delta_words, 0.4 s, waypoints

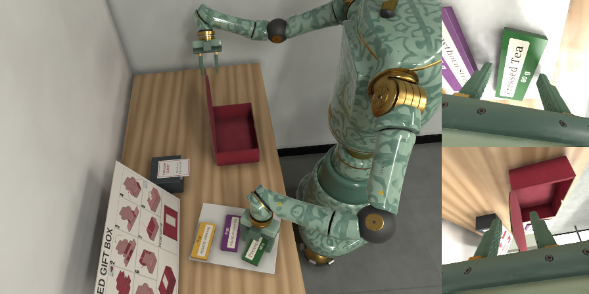R -117 902 1110, 3 78 -63, 100 1 7, 45. L 30 1069 462, -8 98 -16, 88 -1 -48, 72. Base. Camera 1099, -6 78 62, 100 8 0

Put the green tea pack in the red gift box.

R away 1 L down 3 away 1 tipaway 0 close 6 B500500501
